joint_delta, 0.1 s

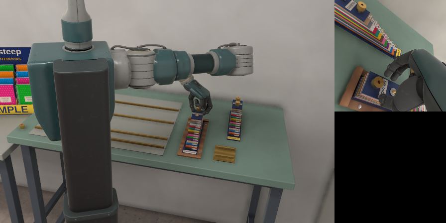R joints 78 82 -99 108 -116 104 -28, 355 -478 78, -1 0 -100, -56 -83 0, 33, tips 15 23 124, 24 71 126, 6 71 126, -10 40 66, -21 40 59. Torso joints 742. Base. Camera -854 7 768, 84 -24 -48, -25 -97 4

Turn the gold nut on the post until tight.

R502485505477502501489499t500500500i500500500m500500500r500500500l500500499 B500500500
